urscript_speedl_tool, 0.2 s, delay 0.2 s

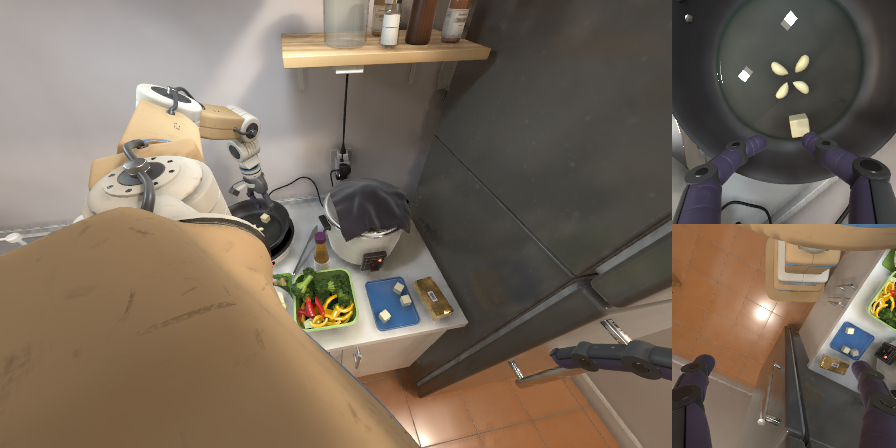R 251 230 -8, 0 100 0, -58 0 81, 126, tips 0 -74 146, 0 74 147. L -258 559 593, 0 100 0, -82 0 58, 33, tips 0 25 146, 0 -24 146. Base. Head 54 47. Camera 703, 0 73 68, 100 0 0

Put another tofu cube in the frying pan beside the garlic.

speedl(in_tool([0.000, 0.000, 0.000, 0.00, 0.00, 0.00]), a=5) # right
rq_move(0) # right
set_thumb([0.000, 0.000, 0.000]) # right
set_index([0.000, 0.000, 0.000]) # right
speedl(in_tool([0.068, -0.228, -0.031, -0.03, 0.05, 0.57]), a=5) # left
rq_move(190) # left
set_thumb([0.000, 0.000, 0.000]) # left
set_index([0.000, 0.000, 0.000]) # left
set_base([0.000, 0.000, 0.00])
set_head([0.00, 0.00])
